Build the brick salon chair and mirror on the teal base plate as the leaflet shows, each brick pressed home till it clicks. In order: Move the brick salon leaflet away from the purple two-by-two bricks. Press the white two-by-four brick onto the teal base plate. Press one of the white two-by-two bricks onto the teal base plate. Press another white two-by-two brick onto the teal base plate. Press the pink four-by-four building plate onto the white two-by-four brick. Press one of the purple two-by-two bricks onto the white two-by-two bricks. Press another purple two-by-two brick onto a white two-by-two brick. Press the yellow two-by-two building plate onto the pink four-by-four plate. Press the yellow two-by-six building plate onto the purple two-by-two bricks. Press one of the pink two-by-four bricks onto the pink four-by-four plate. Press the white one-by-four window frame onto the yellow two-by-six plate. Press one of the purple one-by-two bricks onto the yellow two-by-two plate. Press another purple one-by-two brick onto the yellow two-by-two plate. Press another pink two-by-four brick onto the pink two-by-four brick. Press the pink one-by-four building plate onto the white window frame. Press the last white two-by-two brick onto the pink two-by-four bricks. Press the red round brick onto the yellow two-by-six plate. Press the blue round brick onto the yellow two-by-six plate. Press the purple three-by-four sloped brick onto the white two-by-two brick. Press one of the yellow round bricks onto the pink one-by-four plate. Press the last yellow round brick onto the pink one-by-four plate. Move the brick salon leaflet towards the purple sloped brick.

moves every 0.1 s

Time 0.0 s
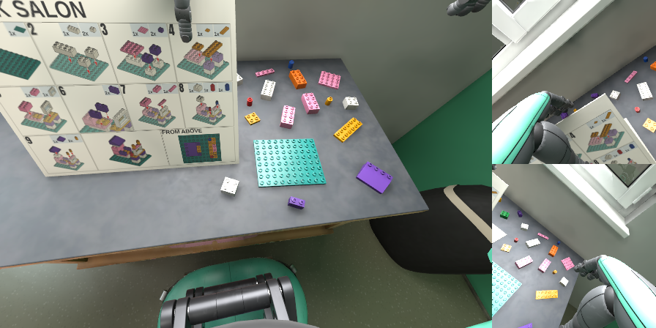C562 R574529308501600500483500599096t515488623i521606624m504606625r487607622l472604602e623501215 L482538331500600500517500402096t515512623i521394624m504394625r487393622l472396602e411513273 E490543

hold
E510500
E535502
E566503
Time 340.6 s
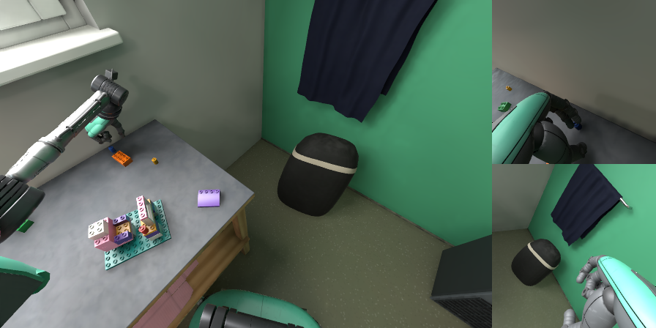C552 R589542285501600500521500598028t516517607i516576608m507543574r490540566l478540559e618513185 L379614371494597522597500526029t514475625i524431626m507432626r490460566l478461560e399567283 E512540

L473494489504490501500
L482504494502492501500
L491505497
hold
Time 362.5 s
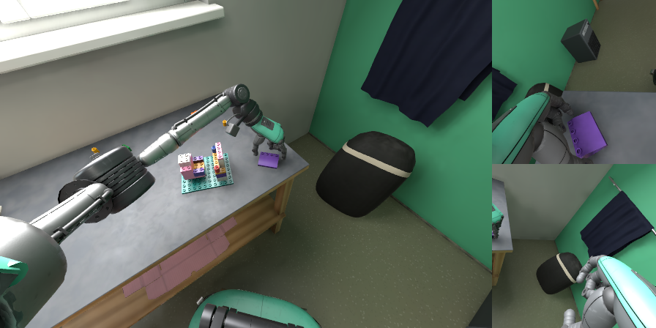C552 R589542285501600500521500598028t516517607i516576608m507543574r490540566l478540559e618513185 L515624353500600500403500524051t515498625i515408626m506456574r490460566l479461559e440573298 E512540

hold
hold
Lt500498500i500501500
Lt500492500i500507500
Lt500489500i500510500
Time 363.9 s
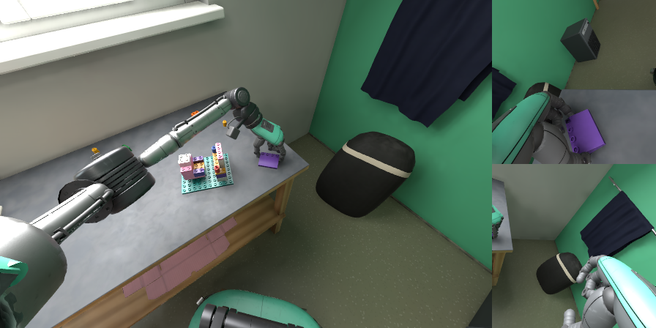C552 R589542285501600500521500598028t516517607i516576608m507543574r490540566l478540559e618513185 L515625354500600500403500524038t515489624i515416626m506456569r490460561l479461555e440573298 E512540

hold
L500497500m500500497r500499497l500500498
L500488500
L500476500500498500500m500500497r500499498l500499498
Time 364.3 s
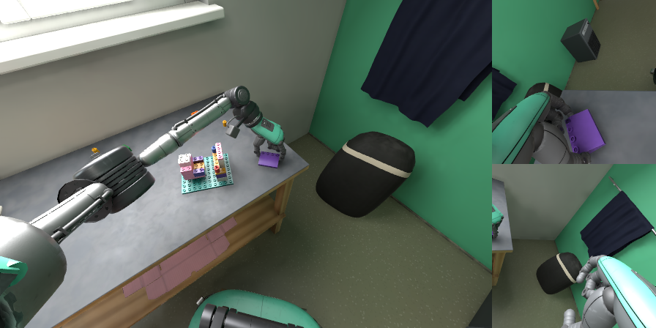C552 R589542285501600500521500598028t516517607i516576608m507543574r490540566l478540559e618513185 L515623354500600500403500524038t515489624i515416626m506456565r490459558l479460552e440573299 E512540

L499464499500493500500
L496457499500488500500
L490458498499483500500m500499499r500499499l500499499
L484462496499480500500
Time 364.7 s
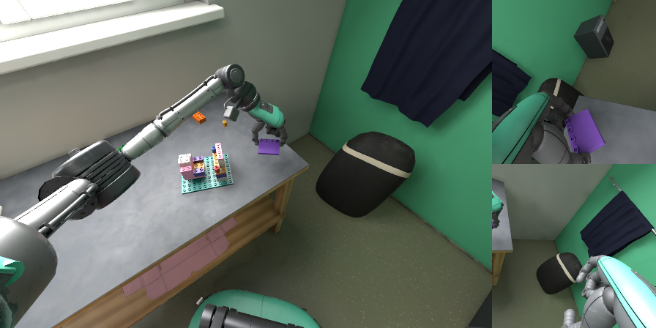C552 R589542285500600500521500598028t516517607i516576608m507543574r490540566l478540559e618513185 L514608353500600501401500511038t515489624i515416626m506456563r490459557l478459551e432570299 E512540

L479471495500477500500
L475478494500475500500r499499499e463495489
L472484493499475500500
L470488493499475500500
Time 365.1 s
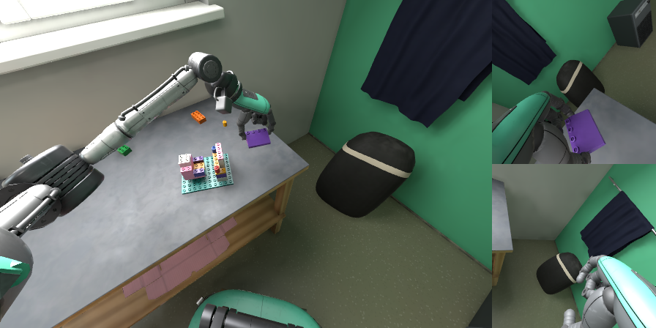C552 R589542285500600500521500598028t516517607i516576608m507543574r490540566l478540559e618513185 L504596351500600501403500476038t515489624i515416626m506455563r490458556l478458551e417568294 E512540

L470493493500475500500
L469494493500474500500
L469494493499474500500
L469494493499475500500
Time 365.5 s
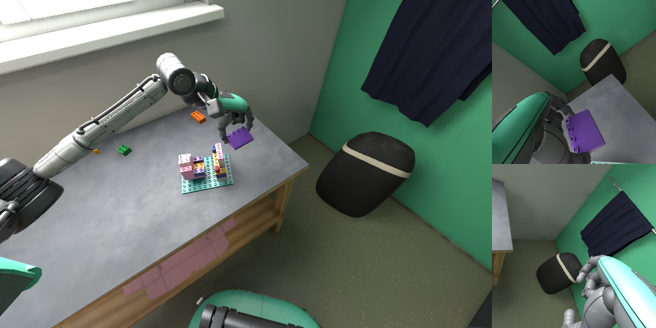C552 R589542285500600500521500598028t516517607i516576608m507543574r490540566l478540559e618513185 L489593348500600500422500437038t515489624i515416626m506455563r490457556l478458550e403567286 E512540

L469494494500475500500
L469494494500474500500
L469494493499474500500
L469494493499475501500
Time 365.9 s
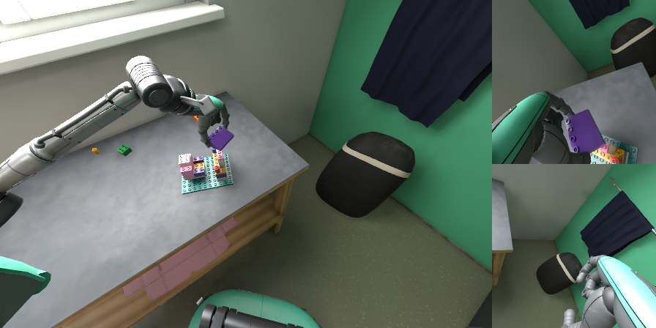C552 R589542285500600500521500598028t516517607i516576608m507543574r490540566l478540559e618513185 L476590345501600500452501412038t515489624i515416626m506455563r490457556l478458550e394563279 E512540

L469495493500475501500
L468495493500474500500
L468498493499474500500
L469501494499475500500
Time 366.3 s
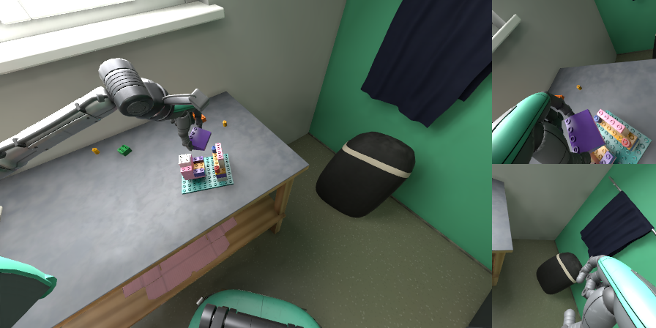C552 R589542285500600500521500598028t516517607i516576608m507543574r490540566l478540559e618513185 L462589342500600500488500401038t515489624i515416626m506455563r490457556l478458550e387558273 E512540

L472508494500476501500
L476515495500478501500
L485521496500486500500
L494523498500493500500
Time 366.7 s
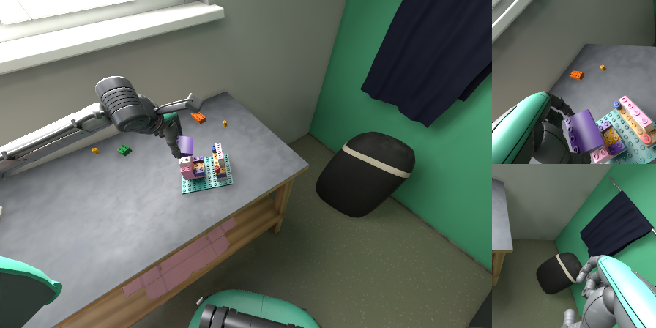C552 R589542285500600500521500598028t516517607i516576608m507543574r490540566l478540559e618513185 L452595340501600500518500402038t515489624i515416626m506455563r490457556l478458550e384556269 E512540

L498515499e501501500
hold
hold
hold
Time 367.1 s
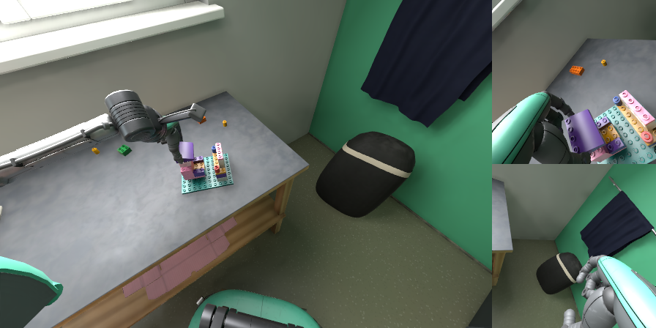C552 R589542285501600500521500598028t516517607i516576608m507543574r490540566l478540559e618513185 L451598339500600500521500402038t515489624i515416626m506455563r490457556l478458550e384556268 E512540

L500503500
L499506499
L499506499
L499506499500499500500
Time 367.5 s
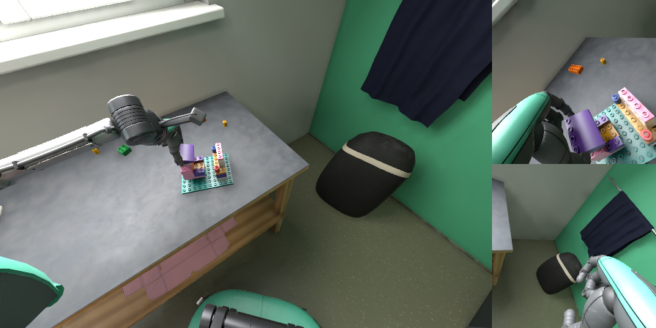C552 R589542285501600500521500598028t516517607i516576608m507543574r490540566l478540559e618513185 L451601339500600500521500402038t515489624i515416626m506455563r490457556l478458550e384556268 E512540

L499505500
L500504500
hold
hold
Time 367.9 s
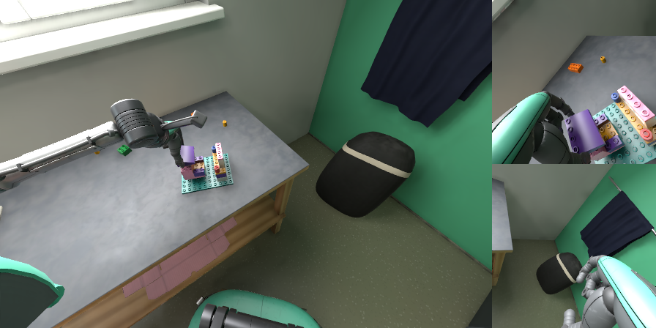C552 R589542285501600500521500598028t516517607i516576608m507543574r490540566l478540559e618513185 L451602339500600500521500402038t515489624i515416626m506455563r490457556l478458550e384557268 E512540

L500500499
hold
hold
L500501499
L500502499
L500503499
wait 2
L500503500t503473495i502528495
L500504500t504465492i504536492
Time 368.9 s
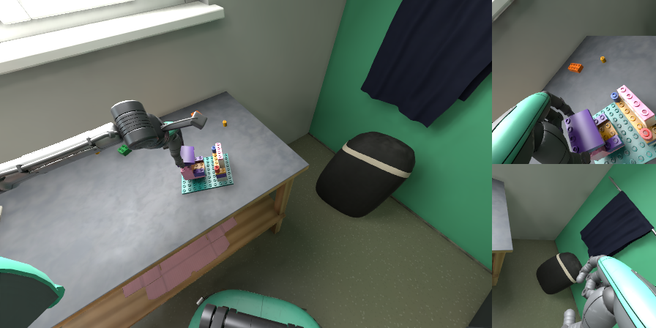C552 R589542285501600500521500598028t516517607i516576608m507543574r490540566l478540559e618513185 L451602339500600501521501402038t515488624i515416625m506455563r490457556l478458550e384557268 E512540

L500506500t504464491
L500508500t504464492
L500509500t503466492i502535492
L501508500t503467493i502533493
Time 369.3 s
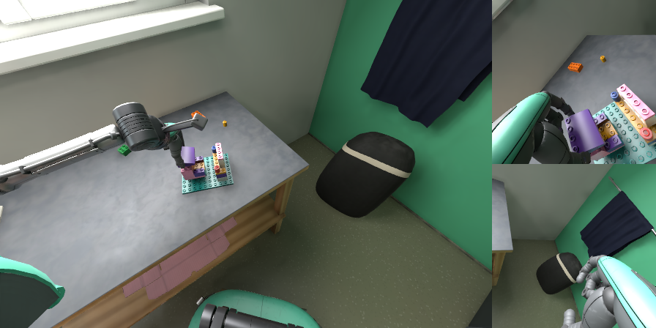C552 R589542285501600500521500598028t516517607i516576608m507543574r490540566l478540559e618513185 L451603339500600501522501402038t515488624i516416625m506455563r490457556l478458550e384557268 E512540

L500509500t503469494i502531494
Lt504471495i503528495
Lt504473496i503527496
Lt504474496i503526496
Lt504475496i503525496
L500505499i502525496
L500503499t503472495i502527496
